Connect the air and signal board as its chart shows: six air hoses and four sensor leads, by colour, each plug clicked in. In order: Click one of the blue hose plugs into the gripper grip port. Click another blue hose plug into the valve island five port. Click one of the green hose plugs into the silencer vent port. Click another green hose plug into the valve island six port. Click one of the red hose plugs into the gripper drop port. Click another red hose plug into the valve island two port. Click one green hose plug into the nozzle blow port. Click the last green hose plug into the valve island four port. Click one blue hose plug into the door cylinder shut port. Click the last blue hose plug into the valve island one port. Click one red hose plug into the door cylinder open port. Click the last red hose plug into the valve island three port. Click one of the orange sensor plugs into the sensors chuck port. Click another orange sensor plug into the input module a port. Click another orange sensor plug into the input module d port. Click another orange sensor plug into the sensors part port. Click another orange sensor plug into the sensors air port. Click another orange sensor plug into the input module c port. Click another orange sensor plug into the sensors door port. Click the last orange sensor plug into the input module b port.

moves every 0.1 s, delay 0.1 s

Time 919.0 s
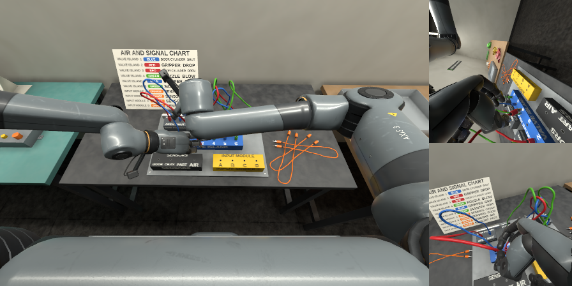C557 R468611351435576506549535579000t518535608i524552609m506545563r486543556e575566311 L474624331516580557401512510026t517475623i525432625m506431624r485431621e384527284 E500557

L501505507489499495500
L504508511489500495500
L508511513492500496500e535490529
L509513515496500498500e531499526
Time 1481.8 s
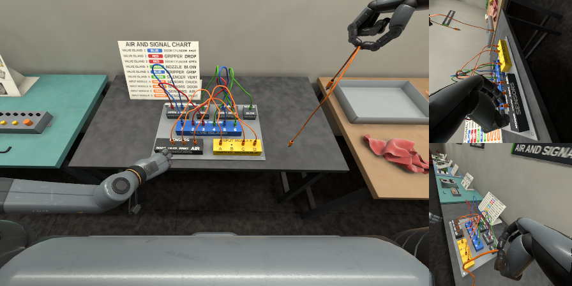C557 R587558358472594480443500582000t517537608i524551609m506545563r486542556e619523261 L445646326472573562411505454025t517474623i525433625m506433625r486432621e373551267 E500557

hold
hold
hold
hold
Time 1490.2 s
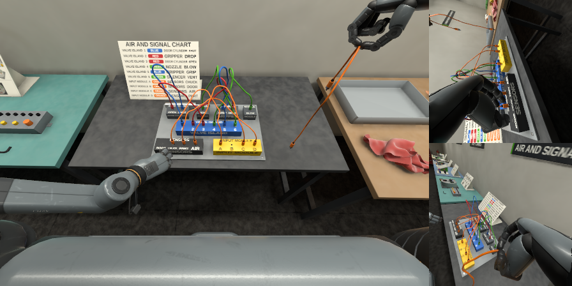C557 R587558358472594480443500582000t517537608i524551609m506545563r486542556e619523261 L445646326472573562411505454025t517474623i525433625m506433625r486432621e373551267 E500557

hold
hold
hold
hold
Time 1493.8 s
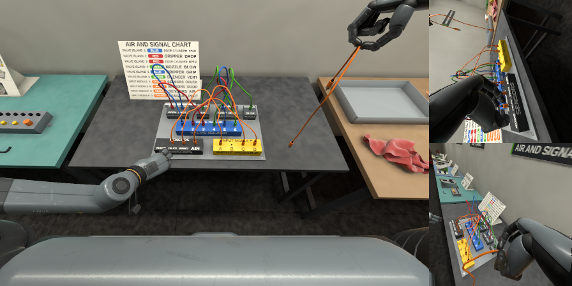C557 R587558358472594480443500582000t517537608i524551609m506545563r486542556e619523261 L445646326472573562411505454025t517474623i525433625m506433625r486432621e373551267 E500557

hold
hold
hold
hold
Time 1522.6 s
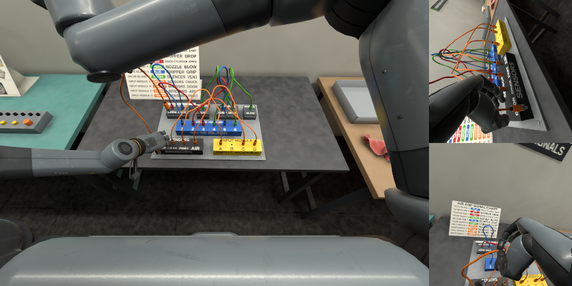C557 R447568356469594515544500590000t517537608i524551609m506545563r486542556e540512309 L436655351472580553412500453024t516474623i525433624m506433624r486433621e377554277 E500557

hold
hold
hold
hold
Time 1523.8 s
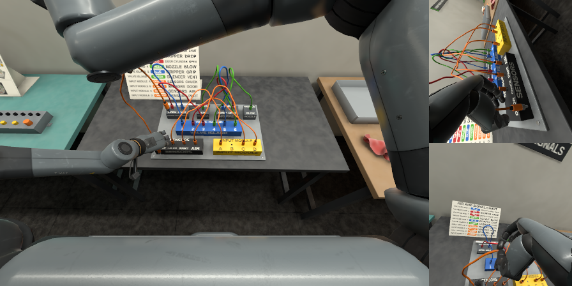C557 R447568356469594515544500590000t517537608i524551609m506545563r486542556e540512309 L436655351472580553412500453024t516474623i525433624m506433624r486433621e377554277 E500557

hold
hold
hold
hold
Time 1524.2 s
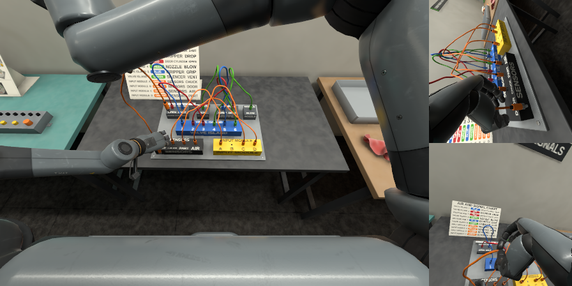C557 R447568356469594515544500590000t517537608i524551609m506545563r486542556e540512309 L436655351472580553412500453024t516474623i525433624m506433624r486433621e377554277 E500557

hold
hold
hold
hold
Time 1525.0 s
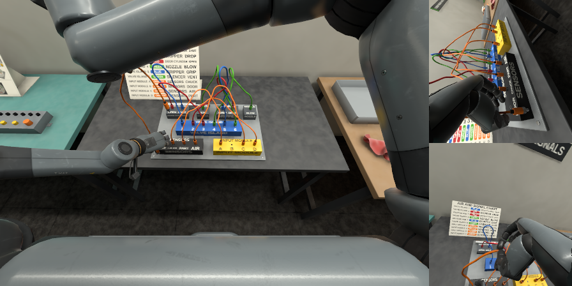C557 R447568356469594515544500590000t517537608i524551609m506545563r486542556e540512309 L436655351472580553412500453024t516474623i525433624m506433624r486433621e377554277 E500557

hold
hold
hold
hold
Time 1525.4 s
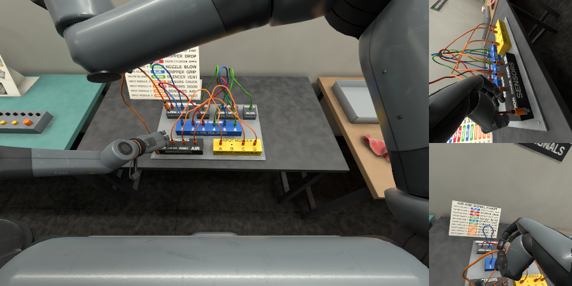C557 R447568356469594515544500590000t517537608i524551609m506545563r486542556e540512309 L436655351472580553412500453024t516474623i525433624m506433624r486433621e377554277 E500557

hold
hold
hold
hold
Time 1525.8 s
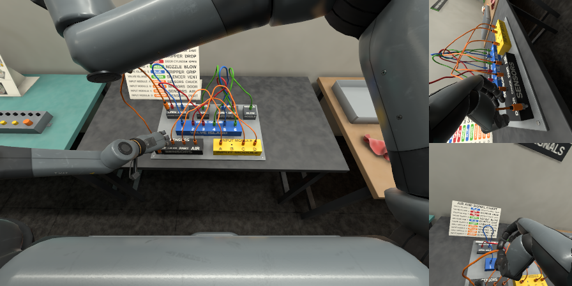C557 R447568356469594515544500590000t517537608i524551609m506545563r486542556e540512309 L436655351472580553412500453024t516474623i525433624m506433624r486433621e377554277 E500557

hold
hold
hold
hold
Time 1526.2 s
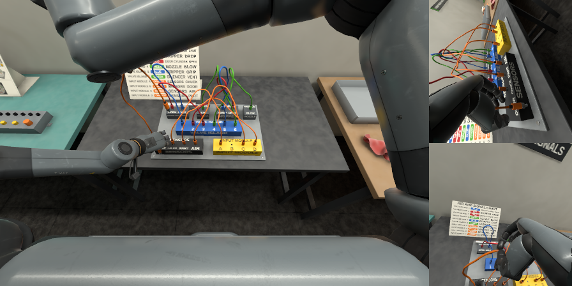C557 R447568356469594515544500590000t517537608i524551609m506545563r486542556e540512309 L436655351472580553412500453024t516474623i525433624m506433624r486433621e377554277 E500557

hold
hold
hold
hold
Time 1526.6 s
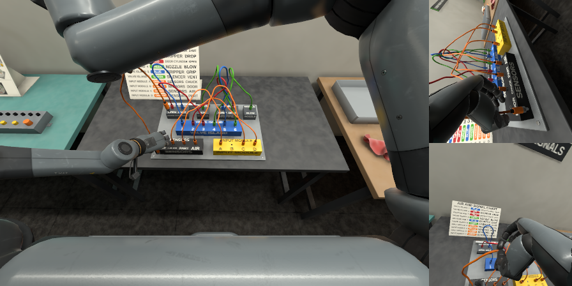C557 R447568356469594515544500590000t517537608i524551609m506545563r486542556e540512309 L436655351472580553412500453024t516474623i525433624m506433624r486433621e377554277 E500557

hold
hold
hold
hold
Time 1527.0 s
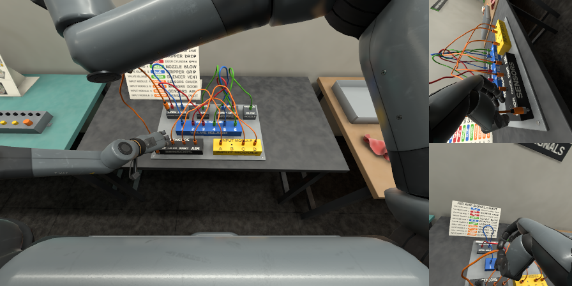C557 R447568356469594515544500590000t517537608i524551609m506545563r486542556e540512309 L436655351472580553412500453024t516474623i525433624m506433624r486433621e377554277 E500557

hold
hold
hold
hold
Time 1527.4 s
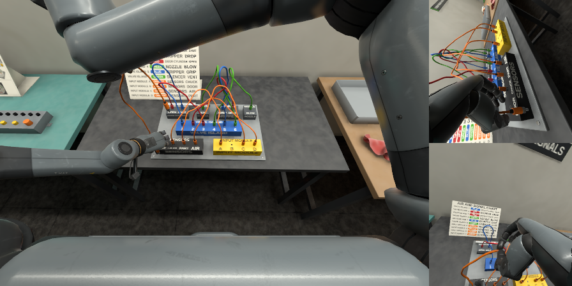C557 R447568356469594515544500590000t517537608i524551609m506545563r486542556e540512309 L436655351472580553412500453024t516474623i525433624m506433624r486433621e377554277 E500557

hold
hold
hold
hold
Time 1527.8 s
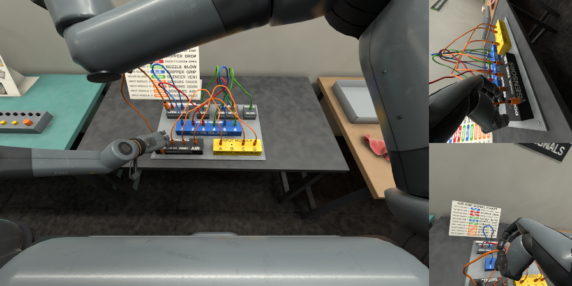C557 R447568356469594515544500590000t517537608i524551609m506545563r486542556e540512309 L436655351472580553412500453024t516474623i525433624m506433624r486433621e377554277 E500557

hold
hold
hold
hold
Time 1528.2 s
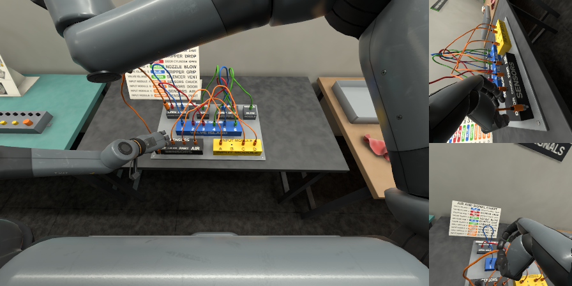C557 R447568356469594515544500590000t517537608i524551609m506545563r486542556e540512309 L436655351472580553412500453024t516474623i525433624m506433624r486433621e377554277 E500557

hold
hold
hold
hold
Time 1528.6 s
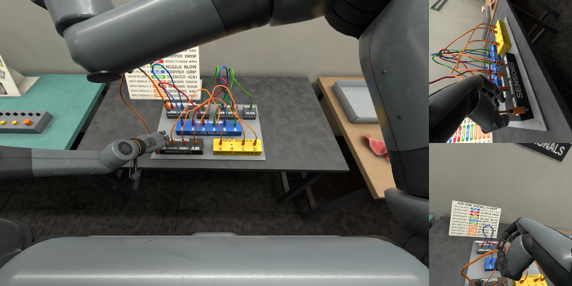C557 R447568356469594515544500590000t517537608i524551609m506545563r486542556e540512309 L436655351472580553412500453024t516474623i525433624m506433624r486433621e377554277 E500557

hold
hold
hold
hold
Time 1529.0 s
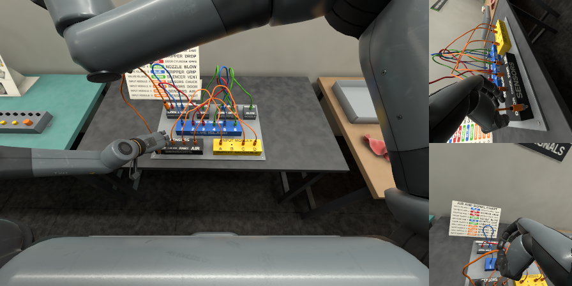C557 R447568356469594515544500590000t517537608i524551609m506545563r486542556e540512309 L436655351472580553412500453024t516474623i525433624m506433624r486433621e377554277 E500557

hold
hold
hold
hold
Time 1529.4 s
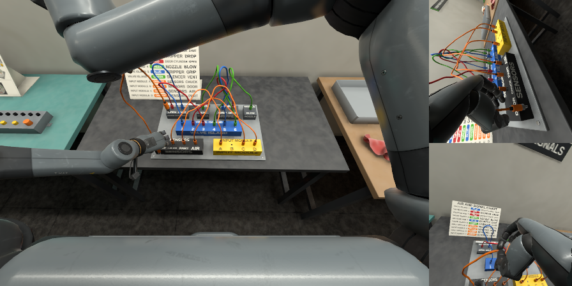C557 R447568356469594515544500590000t517537608i524551609m506545563r486542556e540512309 L436655351472580553412500453024t516474623i525433624m506433624r486433621e377554277 E500557

hold
hold
hold
hold
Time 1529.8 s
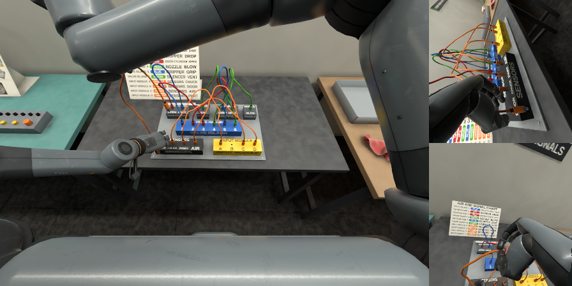C557 R447568356469594515544500590000t517537608i524551609m506545563r486542556e540512309 L436655351472580553412500453024t516474623i525433624m506433624r486433621e377554277 E500557

hold
hold
hold
hold
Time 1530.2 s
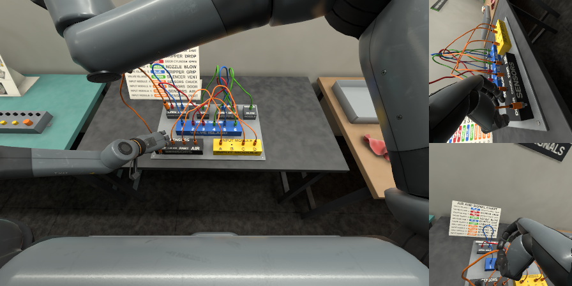C557 R447568356469594515544500590000t517537608i524551609m506545563r486542556e540512309 L436655351472580553412500453024t516474623i525433624m506433624r486433621e377554277 E500557

hold
hold
hold
hold
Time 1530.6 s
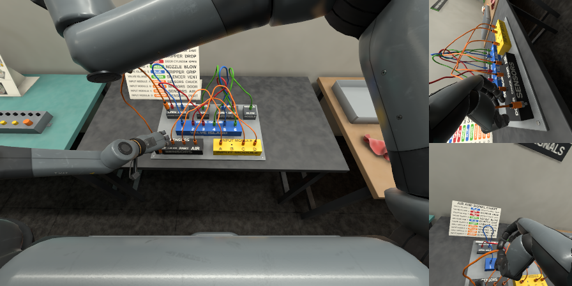C557 R447568356469594515544500590000t517537608i524551609m506545563r486542556e540512309 L436655351472580553412500453024t516474623i525433624m506433624r486433621e377554277 E500557

hold
hold
hold
hold
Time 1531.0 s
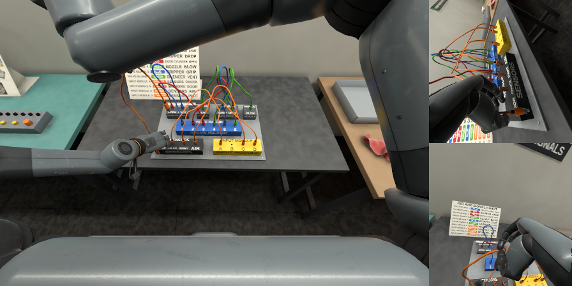C557 R447568356469594515544500590000t517537608i524551609m506545563r486542556e540512309 L436655351472580553412500453024t516474623i525433624m506433624r486433621e377554277 E500557

hold
hold
hold
hold
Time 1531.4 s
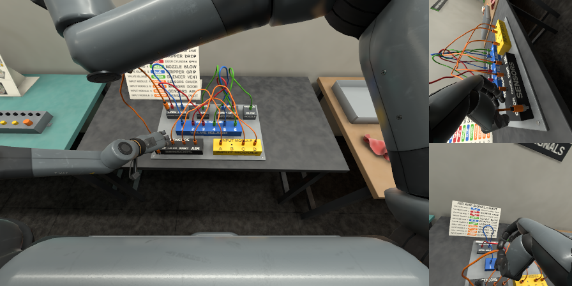C557 R447568356469594515544500590000t517537608i524551609m506545563r486542556e540512309 L436655351472580553412500453024t516474623i525433624m506433624r486433621e377554277 E500557

hold
hold
hold
hold
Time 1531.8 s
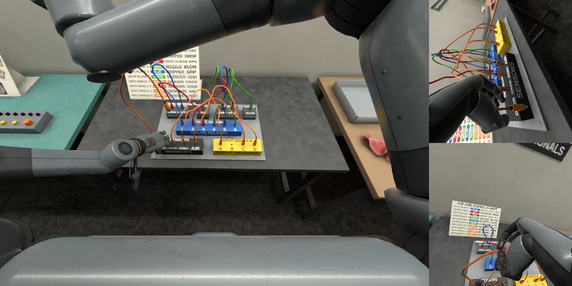C557 R447568356469594515544500590000t517537608i524551609m506545563r486542556e540512309 L436655351472580553412500453024t516474623i525433624m506433624r486433621e377554277 E500557

hold
hold
hold
hold
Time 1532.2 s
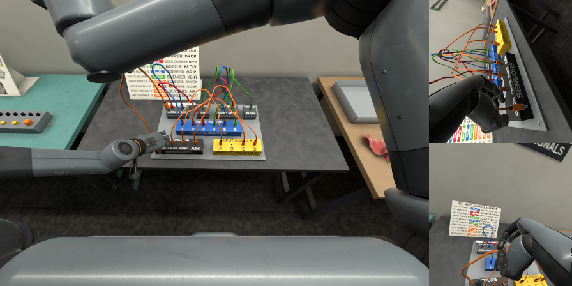C557 R447568356469594515544500590000t517537608i524551609m506545563r486542556e540512309 L436655351472580553412500453024t516474623i525433624m506433624r486433621e377554277 E500557

hold
hold
hold
R500499500
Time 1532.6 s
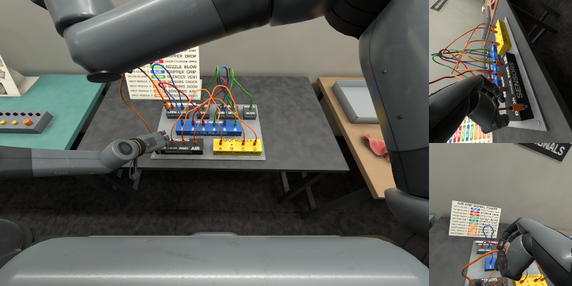C557 R447568356469594515544500590000t517537608i524551609m506545563r486542556e540512309 L436655351472580553412500453024t516474623i525433624m506433624r486433621e377554277 E500557

R500497501
R500496501
R501496501
R501497501
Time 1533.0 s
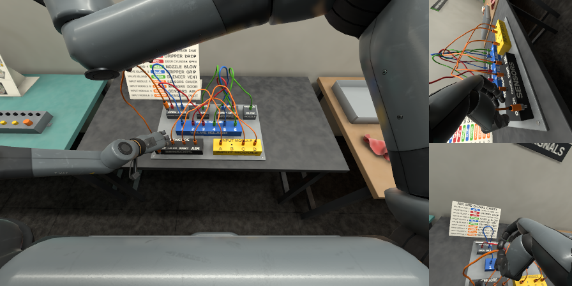C557 R447567356469594515544500590000t517537608i524551609m506545563r486542556e540512309 L436655351472580553412500453024t516474623i525433624m506433624r486433621e377554277 E500557

R500498501
hold
hold
hold
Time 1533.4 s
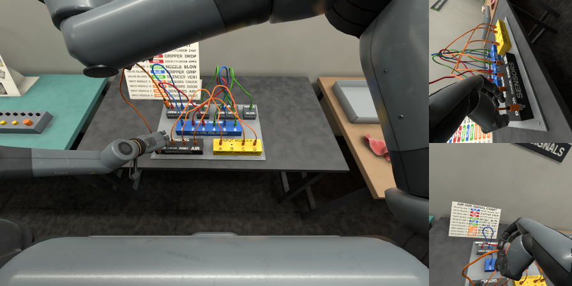C557 R447567357469594515544500590000t517537608i524551609m506545563r486542556e540512309 L436655351472580553412500453024t516474623i525433624m506433624r486433621e377554277 E500557

hold
hold
hold
hold
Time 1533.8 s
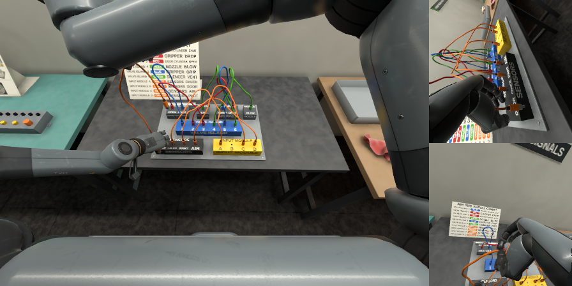C557 R447567357469594515544500590000t517537608i524551609m506545563r486542556e540512309 L436655351472580553412500453024t516474623i525433624m506433624r486433621e377554277 E500557

Rt501506497
hold
hold
L500504498499501500500e502499504
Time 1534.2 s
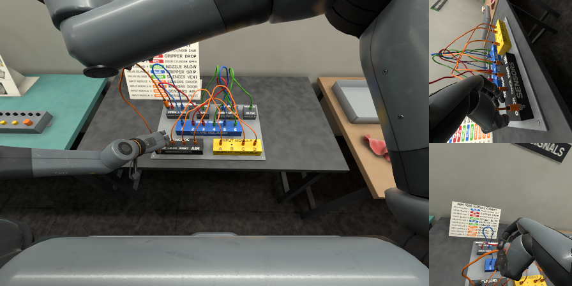C557 R447567357469594515544500590000t517537607i524551609m506545563r486542556e540512309 L436655351472580553412500453024t516474623i525433624m506433624r486433621e377554277 E500557

L500508495e502500504
L500509495499500501500e501505501
L500509494498500501500e500506499
L500507495e501504501
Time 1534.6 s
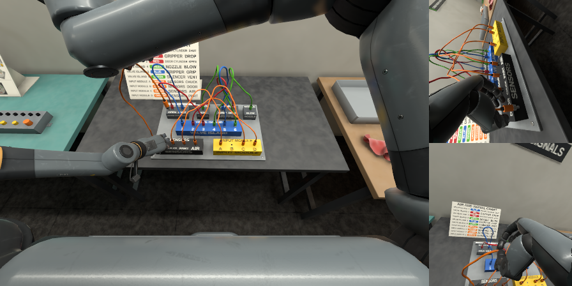C557 R447567357469594515544500590000t517537607i524551609m506545563r486542556e540512309 L436658349472581551411498454024t516474623i525433624m506433624r486433621e378555278 E500557

L500506496499500500500
L500503498
hold
hold
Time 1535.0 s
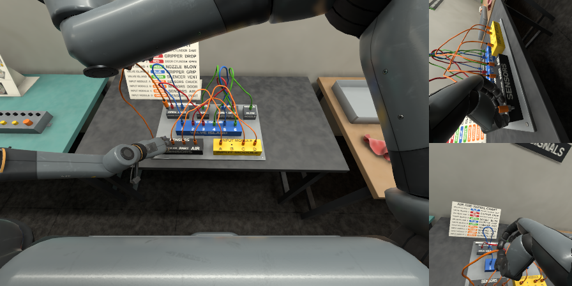C557 R447567357469594515544500590000t517537607i524551609m506545563r486542556e540512309 L436660348472582550411498454024t516474623i525433624m506433624r486433621e378556278 E500557

Lt500499500i500501500m500502500r500502500
Lt500496500i500504500m500505500r500505500
hold
Li500504500m500505500r500505500
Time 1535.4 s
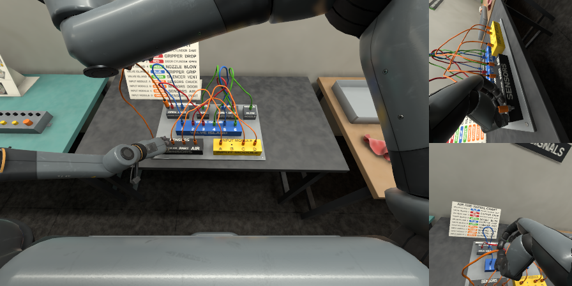C557 R447567357469594515544500590000t517537607i524551609m506545563r486542556e540512309 L436660348472582550411498454020t516472623i525435624m506436624r486435621e378556278 E500557

Lt500497500i500504500m500505500r500505500
Lt500497500i500504500m500505500r500505500
Li500504500m500505500r500505500
Lt500497500i500504500m500505500r500505500
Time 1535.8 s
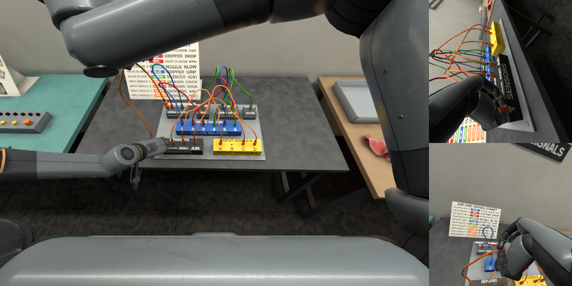C557 R447567357469594515544500590000t517537607i524551609m506545563r486542556e540512309 L436660348472582550411498454011t516469623i525439624m506441625r486441621e378556278 E500557

Lt500501500i500504500m500500499r500505500
Li500504500m500499499r500505500
Li500504500
Li500505500
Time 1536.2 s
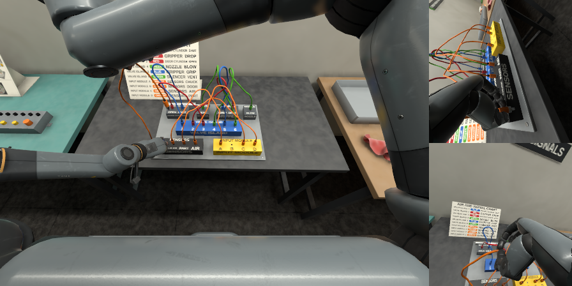C557 R447567357469594515544500590000t517537607i524551609m506545563r486542556e540512309 L436660348472582550411498454010t516470623i524444625m506442624r487447621e378556278 E500557

Lt500499500i500502500
Lt501488497i500504498m500502499
Lt502480494i499507496m500505498
Lt503480494i499509496
